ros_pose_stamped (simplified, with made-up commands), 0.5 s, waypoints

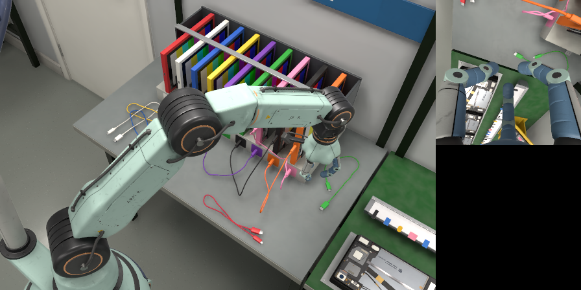R 518 -294 230, 1 0 -100, 99 -14 1, 33, tips 0 -24 147, 21 12 147, -21 12 147. Base. Camera -168 -504 1205, 48 38 -79, 61 -79 -1
pose: {position: {x: 0.5181, y: -0.2941, z: 0.2298}, orientation: {x: 0.756, y: 0.655, z: 0.002, w: 0.002}}
gripper: {position: 0.0326}
thumb: {thumb_x: 0.0000, thumb_y: -0.0243, thumb_z: 0.1467}
index: {index_x: 0.0212, index_y: 0.0121, index_z: 0.1468}
middle: {middle_x: -0.0209, middle_y: 0.0121, middle_z: 0.1467}
base: {forward: 0.0000, left: 0.0000, turn_left: 0.000}

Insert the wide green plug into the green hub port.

pose: {position: {x: 0.5177, y: -0.2934, z: 0.2302}, orientation: {x: 0.756, y: 0.655, z: 0.002, w: 0.003}}
gripper: {position: 0.0328}
thumb: {thumb_x: 0.0000, thumb_y: -0.0244, thumb_z: 0.1467}
index: {index_x: 0.0213, index_y: 0.0121, index_z: 0.1467}
middle: {middle_x: -0.0208, middle_y: 0.0117, middle_z: 0.1471}
base: {forward: 0.0080, left: -0.0445, turn_left: -0.001}
